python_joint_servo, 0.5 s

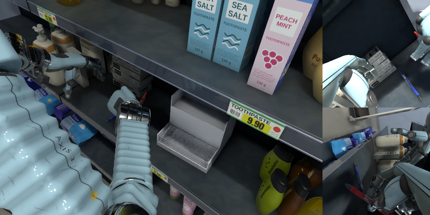R joints 10 56 -27 122 53 -22 -70, 475 -119 513, 68 -11 -72, 11 99 -5, 6, tips 17 75 126, 26 96 128, 7 97 127, -10 64 58, -22 63 51. L joints 5 12 -37 140 -30 -80 35, 429 54 555, 0 0 -100, -100 0 0, 108, tips 16 -23 126, 25 -155 127, 6 -155 127, -11 -156 122, -28 -156 103. Torso joints 132. Camera 100 -531 1041, 57 46 -68, 64 -77 3
right.servo_j([0.179, 0.981, -0.473, 2.131, 0.924, -0.390, -1.225])
right.gripper.move(0.006)
right.move_thumb(0.017, 0.075, 0.126)
right.move_index(0.026, 0.096, 0.128)
right.move_middle(0.007, 0.097, 0.127)
right.move_ring(-0.010, 0.064, 0.058)
right.move_little(-0.022, 0.063, 0.051)
left.servo_j([0.089, 0.214, -0.653, 2.437, -0.528, -1.397, 0.604])
left.gripper.move(0.108)
left.move_thumb(0.016, -0.023, 0.126)
left.move_index(0.025, -0.155, 0.127)
left.move_middle(0.006, -0.155, 0.127)
left.move_ring(-0.011, -0.156, 0.122)
left.move_little(-0.028, -0.156, 0.103)
torso.move(0.132)

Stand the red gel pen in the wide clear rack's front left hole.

right.servo_j([0.249, 1.260, -0.778, 2.063, 0.913, 0.237, -1.388])
right.gripper.move(0.000)
right.move_thumb(0.017, 0.079, 0.125)
right.move_index(0.025, 0.094, 0.127)
right.move_middle(0.007, 0.095, 0.126)
right.move_ring(-0.010, 0.065, 0.057)
right.move_little(-0.021, 0.062, 0.051)
left.servo_j([0.089, 0.214, -0.653, 2.436, -0.529, -1.397, 0.604])
